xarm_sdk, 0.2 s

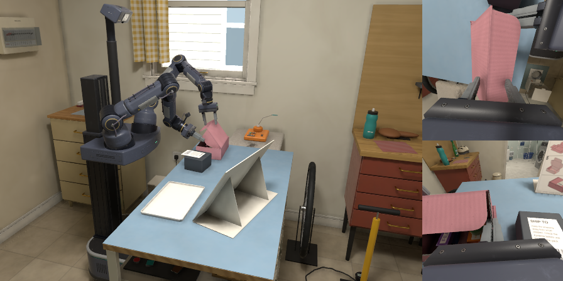R 452 112 118, 89 3 -46, 4 -100 1, 2. L 459 247 180, 17 0 -99, -99 -3 -17, 56. Base. Camera 1003 -1628 776, -26 90 -34, 96 28 1
right.set_servo_cartesian([452.3, 111.9, 118.0, 178.3, -62.9, 3.8])
right.set_gripper_position(15)
left.set_servo_cartesian([459.1, 246.5, 180.1, -170.4, -0.3, -88.6])
left.set_gripper_position(434)
base.move(0.0, 0.0, 0.0)

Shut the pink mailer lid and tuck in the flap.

right.set_servo_cartesian([452.3, 111.2, 118.0, 178.2, -62.9, 3.5])
right.set_gripper_position(3)
left.set_servo_cartesian([455.1, 246.3, 186.7, -170.7, -0.3, -88.6])
left.set_gripper_position(435)
base.move(0.1, 0.1, 0.0)
